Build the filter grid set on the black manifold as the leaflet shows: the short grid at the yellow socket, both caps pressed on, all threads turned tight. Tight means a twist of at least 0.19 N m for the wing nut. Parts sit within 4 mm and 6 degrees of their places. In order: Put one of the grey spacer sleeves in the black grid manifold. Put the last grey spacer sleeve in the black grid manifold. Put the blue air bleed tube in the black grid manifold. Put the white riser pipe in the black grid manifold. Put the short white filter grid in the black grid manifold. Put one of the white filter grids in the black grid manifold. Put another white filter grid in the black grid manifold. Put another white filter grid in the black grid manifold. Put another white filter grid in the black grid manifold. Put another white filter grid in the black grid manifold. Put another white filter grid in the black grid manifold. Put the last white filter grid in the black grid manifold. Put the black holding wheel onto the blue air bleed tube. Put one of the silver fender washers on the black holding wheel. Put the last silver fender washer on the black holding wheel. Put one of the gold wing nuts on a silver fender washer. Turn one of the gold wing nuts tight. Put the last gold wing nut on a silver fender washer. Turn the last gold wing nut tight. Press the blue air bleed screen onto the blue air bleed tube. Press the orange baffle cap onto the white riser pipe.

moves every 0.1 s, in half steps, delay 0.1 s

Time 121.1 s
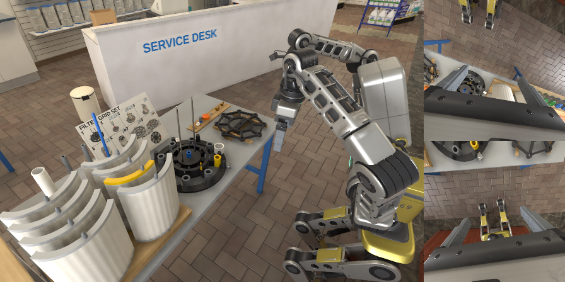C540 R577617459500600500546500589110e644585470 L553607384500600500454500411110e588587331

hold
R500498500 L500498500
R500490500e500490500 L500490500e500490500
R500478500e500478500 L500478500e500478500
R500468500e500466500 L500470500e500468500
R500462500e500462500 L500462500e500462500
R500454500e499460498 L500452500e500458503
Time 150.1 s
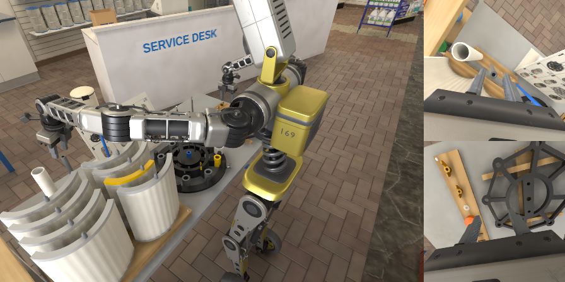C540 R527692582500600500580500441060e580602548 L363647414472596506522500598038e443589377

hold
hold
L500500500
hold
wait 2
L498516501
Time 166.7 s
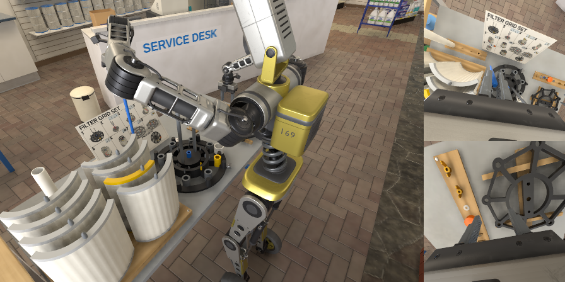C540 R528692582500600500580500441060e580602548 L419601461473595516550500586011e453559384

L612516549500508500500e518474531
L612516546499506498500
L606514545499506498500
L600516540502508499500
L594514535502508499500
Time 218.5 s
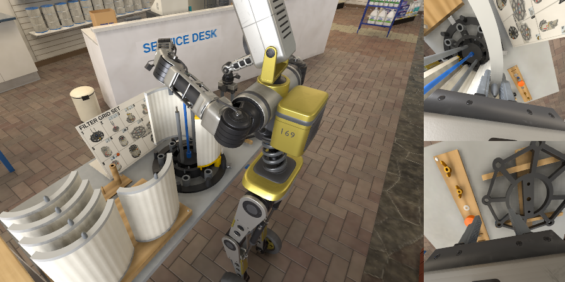C540 R527692582500600500580500441060e580602548 L456637509500600500484500599019e468579438

L548498517499542498500
L546496515499544498500
L545498514500542500500
L541498512500540500500
L536502511500536500500
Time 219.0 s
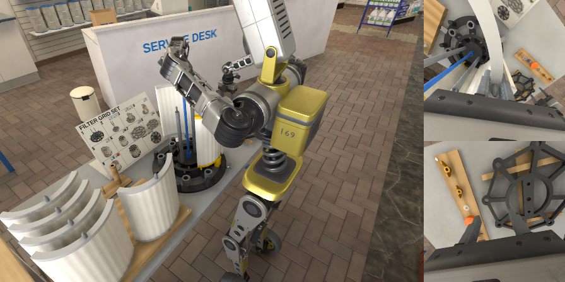C540 R527692582500600500580500441060e580602548 L469637514500600500524500597019e473579442

L523514508500524500500
L512524503500512500500
L503516500
L500504500
hold
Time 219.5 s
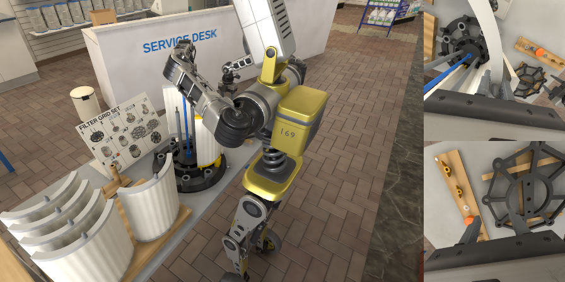C540 R527692582500600500580500441060e580602548 L475641516500600500543500590019e474581444

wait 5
L500498500
L500502500
L500506500
L500508500
L500510500
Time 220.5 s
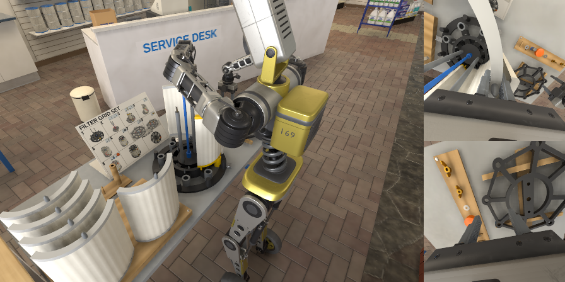C540 R527692582500600500580500441060e580602548 L475642516500600500542500591019e475581444

L502510499
L502510499
L500508500
L500508500
L500508500
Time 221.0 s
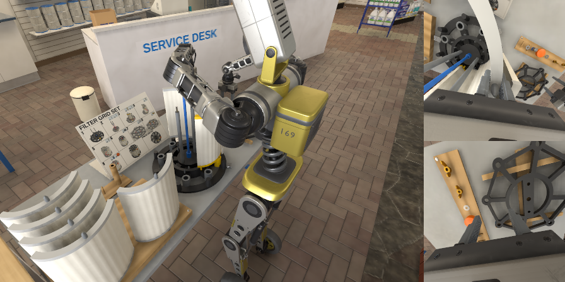C540 R527692582500600500580500441060e580602548 L475645516500600500542500591019e474583444

L499510498
L500510500
L502508499
L502506499
hold
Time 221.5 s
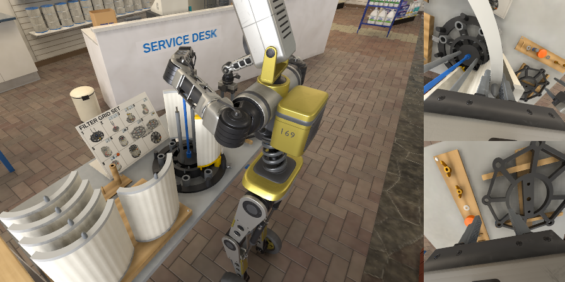C540 R527692582500600500580500441060e580602548 L475648516500600500542500591019e474584444

hold
L500502500500500500512
hold
hold
hold
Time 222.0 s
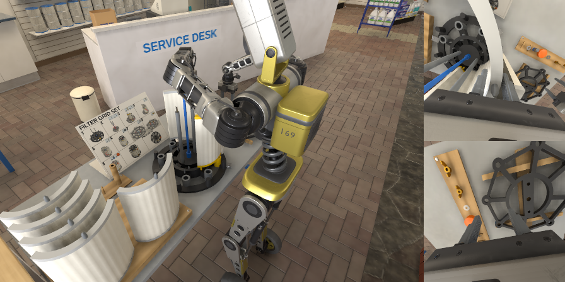C540 R528692582500600500580500441060e580602548 L475649516500600500542500591031e474585444

L500496500
L500476500
L500450500500502500500
L503422498500506500500
L507410492500510500500
L507426482500516500500
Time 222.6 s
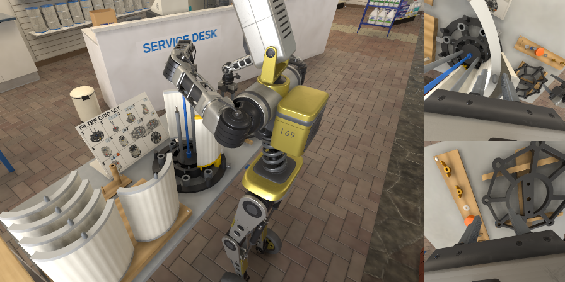C540 R527692582500600500580500441060e580602548 L475638516500600500544500590031e475580444

L504450472500522500500
L499460456499528498500e473460460
L494462439499532498500
L488464417500536500500
L482468399500540500500
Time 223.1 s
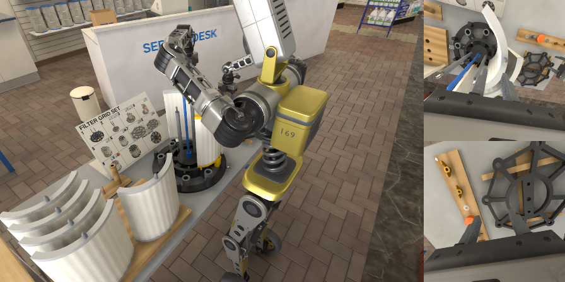C540 R527692582500600500580500441060e580602548 L475623506500600500563500577031e469568434

L478474391499542498500
L479480388499542498503
L478490387498540501500
L478500387497540500500
L476508388499540498500
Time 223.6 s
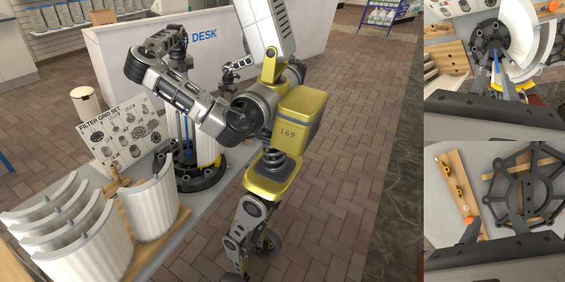C540 R528692582500600500580500441060e580602548 L470617476500600501588500547034e454563405

L473514388499538498500e477518390
L475518386497538500500
L476520388497538500500
L477520390500538500500
L476522388500538500500
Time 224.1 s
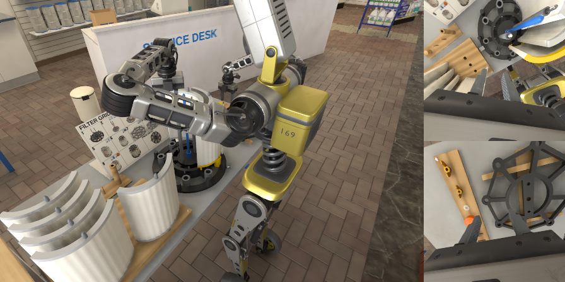C540 R528692582500600500580500441060e580602548 L463620445500600500599500512034e448569374

L476522388497538500500
L478522391497536500503
L482520409497530500500
L486516425497524500500
L490514437497522500500
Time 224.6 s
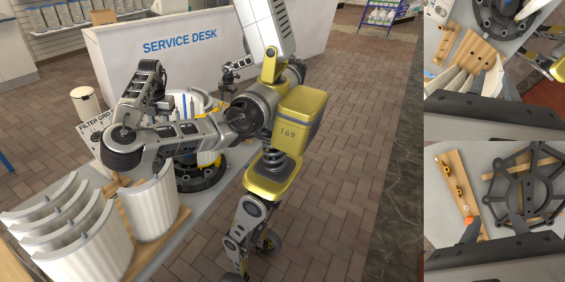C540 R527692582500600500580500441060e580602548 L457626416500600501597500478037e455584345

L492514439500520500500
L494518422500526500500
L498524404499532498500
L504528399498532501500
L512532409498530501500e587568442
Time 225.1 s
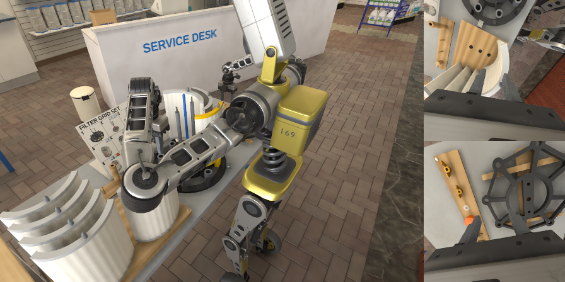C540 R527692582500600500580500441060e580602548 L455630398500600501590500457037e469597327

L512534439499520498500e565552464
L506532468499510498500e540522483
L500520487e520500490
L500506497498502501500
hold
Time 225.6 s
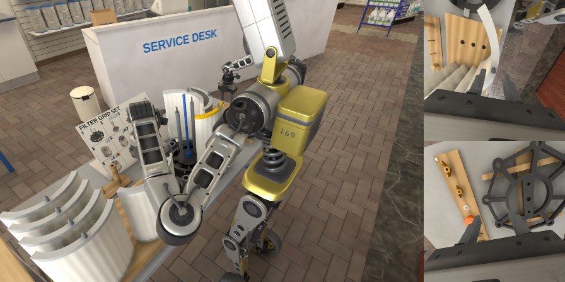C540 R528692582500600500580500441060e580602548 L457638380500600500580500441037e485607318

hold
hold
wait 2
L498520501
L497542502500500500497
L498554501
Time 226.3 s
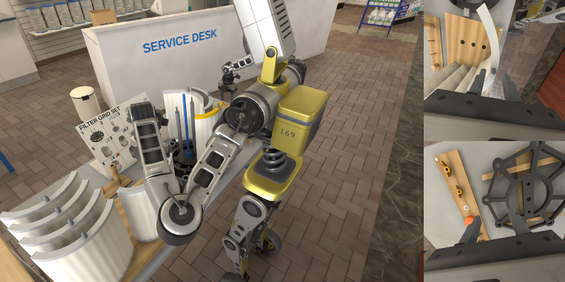C540 R528692582500600500580500441060e580602548 L457639380500600500580500440037e485607317

L500556500
L500550500
L500538500e509506496
L500520500
hold
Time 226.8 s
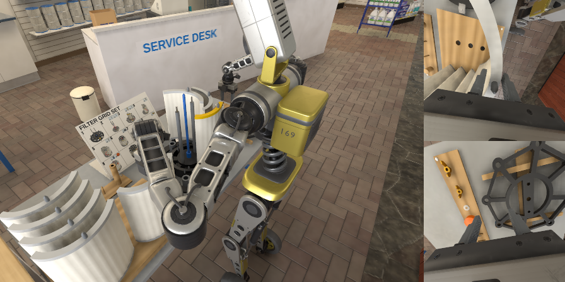C540 R527692582500600500580500441060e580602548 L457654381500600499580500440034e488607316

hold
L500500500502500499466
hold
hold
hold
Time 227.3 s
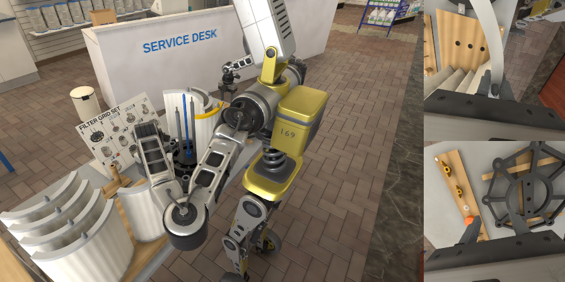C540 R527692582500600500580500441060e580602548 L457655381500600500580500440018e489607316

hold
L500500500
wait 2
L500474500
L500450503500498500500
L498444511500494500500
L494452525501488502500
L484464552500472503500
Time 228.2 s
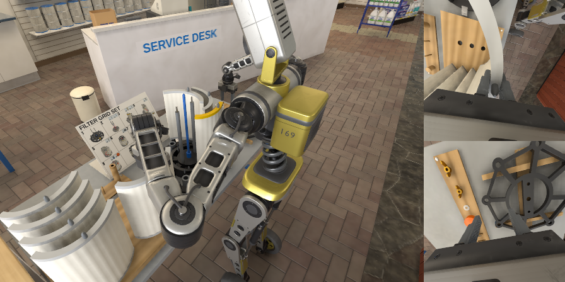C540 R528692582500600500580500441060e580602548 L457646381501600500581499442019e486606317

L479478576498460501500
L482488573500462500500
L488492561503468500500
L487490560501468502500
L483488570501464502500
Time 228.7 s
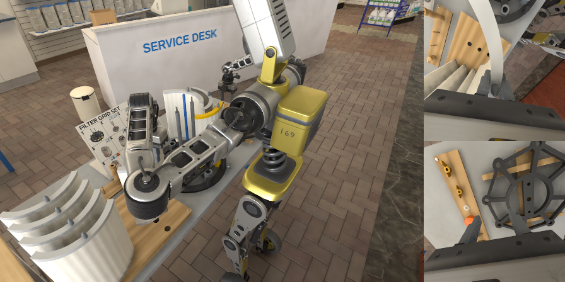C540 R527693582500600500580500441060e580602548 L453641397501600500594499467019e467597328

L477488590501454502500e439454576
L475486604500446500500
L476486601501446502500
L479490596501450502500
L480492587501456502500
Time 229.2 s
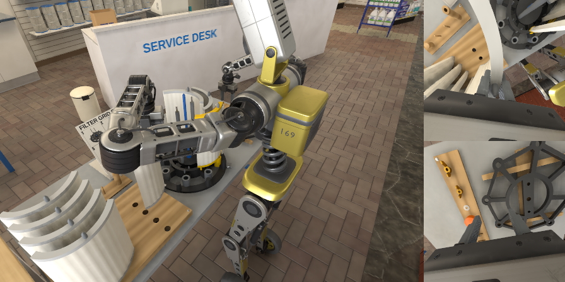C540 R527692582500600500580500441060e580602548 L447638423501600500599499514019e451585351

L481494582501458502500
L482496579501458502500
L482496579501458502500
L482498579500460500500e493484580
L484498579500460500500
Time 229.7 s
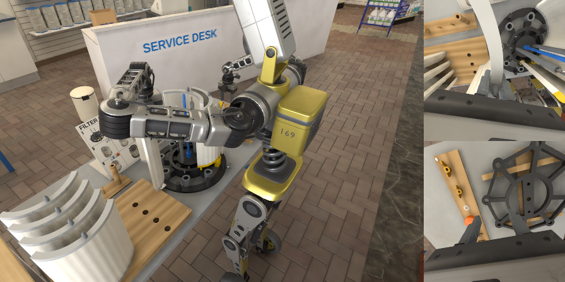C540 R527692582500600500580500441060e580602548 L442637446500600500584500554019e445581374

L483498580500458503500
L483498578500460503500
L484498575501460502500
L484498572501462502500
L488496561501468502500
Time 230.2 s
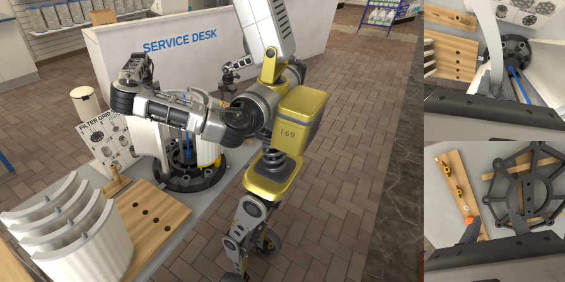C540 R527692582500600500580500441060e580602548 L437637468500600500557500582019e445579397

L491496552501474502500
L491498554500470500500
L492498566500462500500
L500498570500458503500
L510498563500458503500
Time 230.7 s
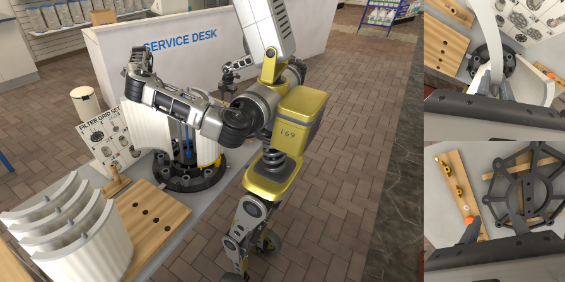C540 R527692582500600500580500441060e580602548 L434637486501600500528500596019e451581415

L521496554500458500500
L530496547500458500500
L538498544500458500500
L542498539500460500500
L540500530500466500500
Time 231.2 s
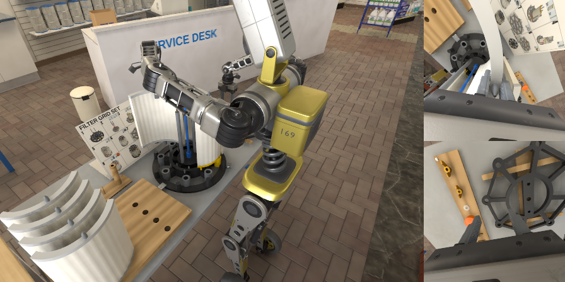C540 R527692582500600500580500441060e580602548 L441637501500600500487500599019e460583431

L531502522498474501500
L518512511498486501500
L509522506500494500500
L503516500
L502504499
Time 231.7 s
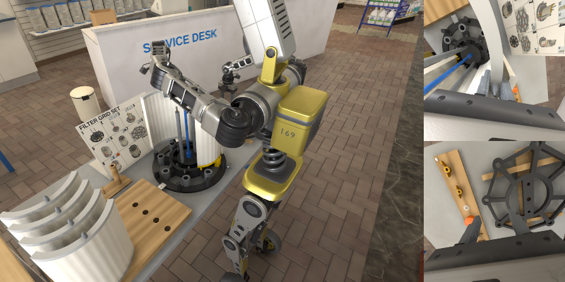C540 R527692582500600500580500441060e580602548 L448640506500600500466500594019e464584436

L500498500
hold
hold
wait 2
L502500499
L500504500
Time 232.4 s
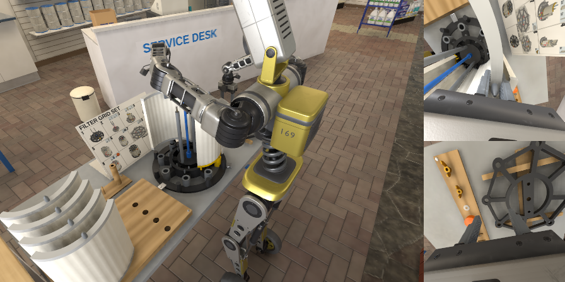C540 R527692582500600500580500441060e580602548 L448641506500600500466500594019e464585436

L499508498
L500508500
L500508500
L502508499
L502508499
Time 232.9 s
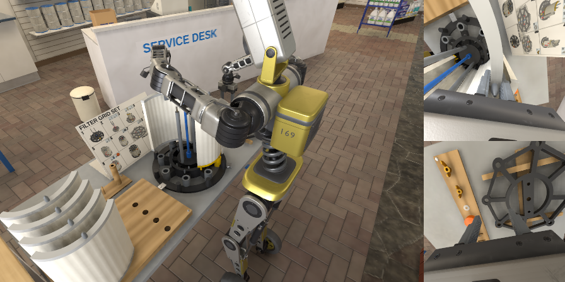C540 R527692582500600500580500441060e580602548 L448643507500600500466500594019e464586436

L500508500
L500508500
L500508500
L502508499
L502508499
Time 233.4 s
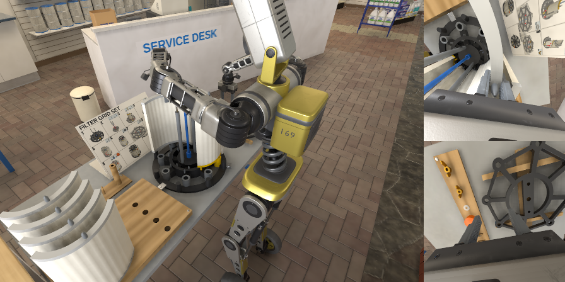C540 R527692582500600500580500441060e580602548 L448646506500600500466500594019e464587436

L500508500
L500508500
L500506500
hold
hold
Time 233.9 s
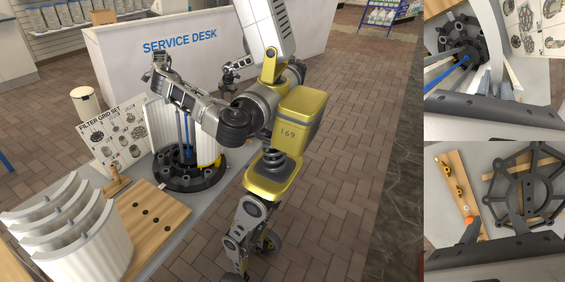C540 R528692582500600500580500441060e580602548 L448648507500600500466500594019e463588436

L500498500
hold
hold
hold
L500500500500500500512
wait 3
L500490500
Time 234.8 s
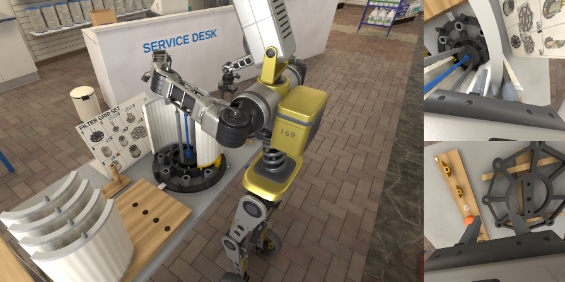C540 R527692582500600500580500441060e580602548 L448648507500600500466500594031e464588436

L502466499
L498446497500498500500
L491436494
L475442484500496500500
L451464462500492500500
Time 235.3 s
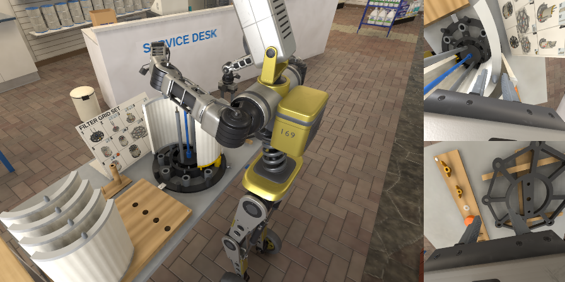C540 R528692582500600500580500441060e580602548 L447638506500600500465500594031e464583436

L433486440500488500500
L432492426500488500500
L446492425500490500500
L466494441500492500500
L475498446499492498500
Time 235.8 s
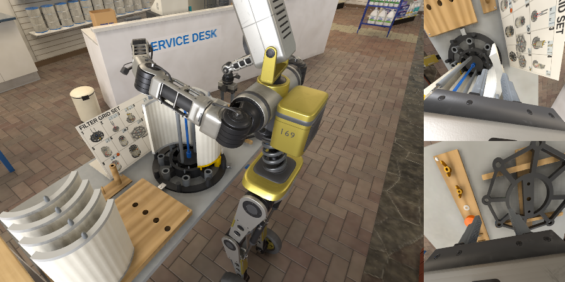C540 R527692582500600500580500441060e580602548 L433632492500600500457500590031e454579421

L469498428499492498500
L460498407500490500503
L458498394500488500500
L457500390500488500500
L459502388499488498500
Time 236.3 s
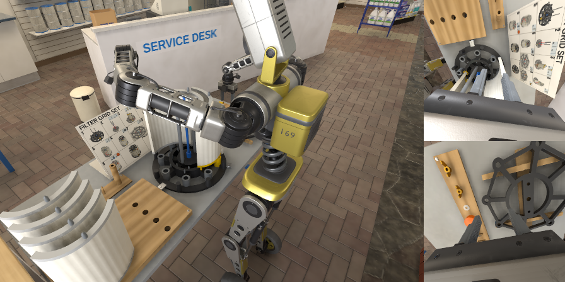C540 R527692582500600500580500441060e580602548 L422631468500600500448499586034e446577399

L459500388499488498500e498498404
L458502387498488501500
L459502386498488501500
L460502387499490498500
L460500387499490498500
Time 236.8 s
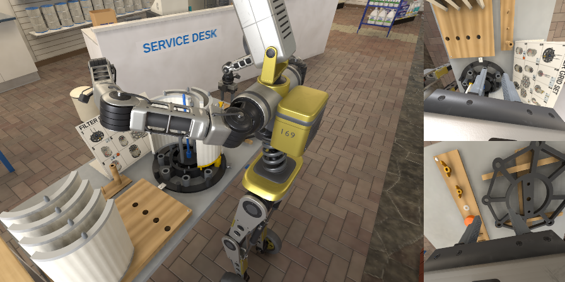C540 R528692582500600500580500441060e580602548 L412632439499600500440499580034e446578373

L459502386500488500500
L458502387500488500500
L459502388498488501500
L460502390498488501503
L461502392499488498500e518506464
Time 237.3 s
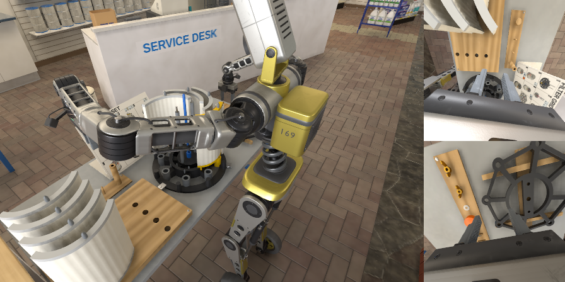C540 R528692582500600500580500441060e580602548 L400632408500600501431499573034e450583354

L465502404499490498500
L474502429498492501500
L478504444498494501500
L474504435500494500500
L466506418500492500500
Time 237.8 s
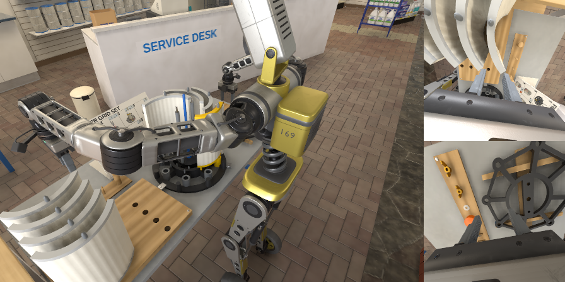C540 R528692582500600500580500441060e581602548 L390633381500600500424500566037e453586347

L462510409498490501500
L466514418498492501500
L478522447500494500500
L486524475
hold
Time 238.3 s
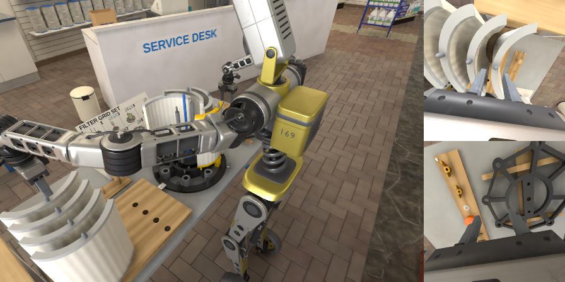C540 R527692582500600500580500441060e581602548 L382636361500600500420500560037e453588348

L499502498
hold
hold
hold
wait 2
L498520501
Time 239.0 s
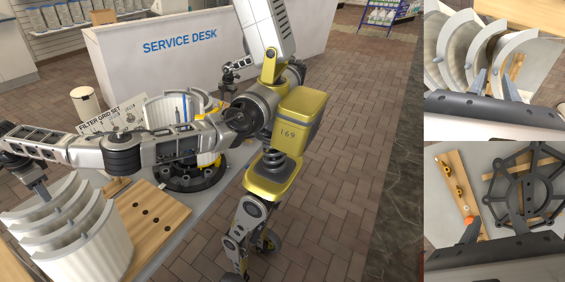C540 R528692582500600500580500441060e581602548 L381638359500600500420500560037e452588348

L497542502500500500497
L498556501
L500558503
L500550500
L500538500
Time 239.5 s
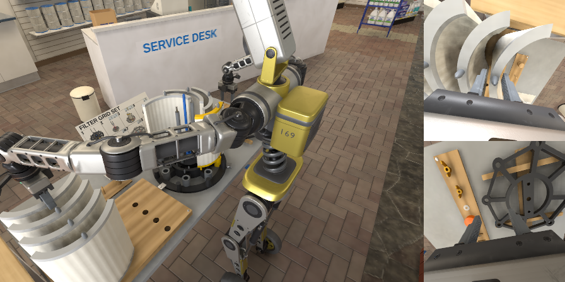C540 R527692582500600500580500441060e581602548 L381649359500600500420500560034e452592348

L500520500
L500506500
hold
L500500500498500501466
hold
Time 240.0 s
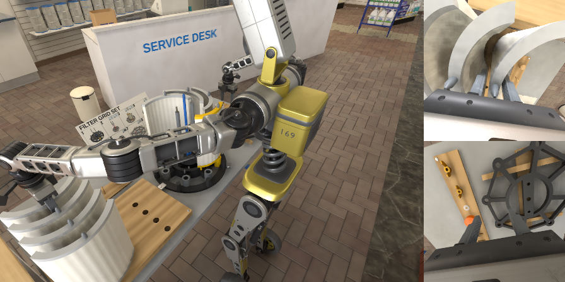C540 R527692582500600500580500441060e581602548 L381655359500600500420500560034e452594348

L500500500500500500500
hold
hold
hold
L500474500
L500450500
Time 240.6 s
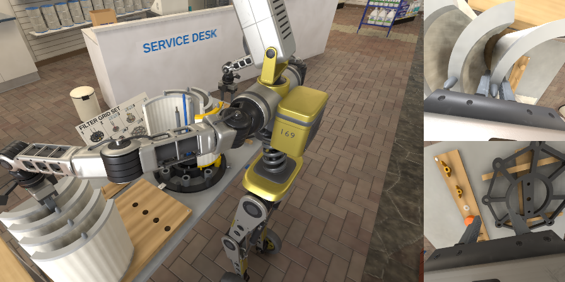C540 R527692582500600500580500441060e581602548 L381655359500600500420500560019e452593348

L502440509500504500500
L503446520498512501500e502474503
L502464536501522502500
L503482548501528502500
L508488557500536500500
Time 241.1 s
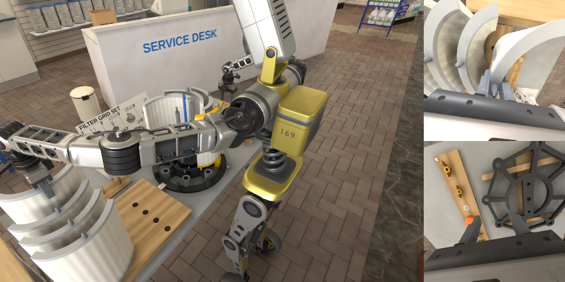C540 R527692582500600500580500441060e581602548 L381642365500600500427500569019e452588349

L510486563500542500500
L514486562502544499500
L518488557501544502500
L522490549501544502500
L528490544500544500500
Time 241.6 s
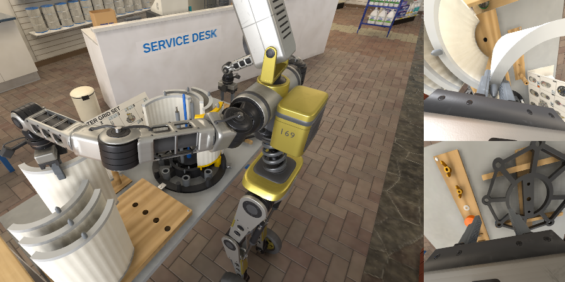C540 R527692582500600500580500441060e581602548 L385639381499600499461500592019e451587351

L532490546502546499500
L536492548502550499500
L541494552500554500500
L544494555500558500500
L545494556500560500500
